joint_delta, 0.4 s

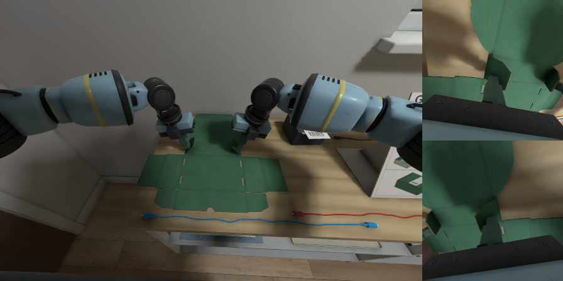R joints 122 26 -96 84 97 -73 57, 577 -85 43, 0 22 -98, -1 -98 -22, 0. L joints 125 30 -100 88 100 -69 55, 572 105 43, 0 -23 -97, -1 -97 23, 0. Torso joints 314. Base. Camera 222 3 454, 67 3 -74, 4 -100 0

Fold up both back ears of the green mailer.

R482477486485492539505500 L482476487487495537506500
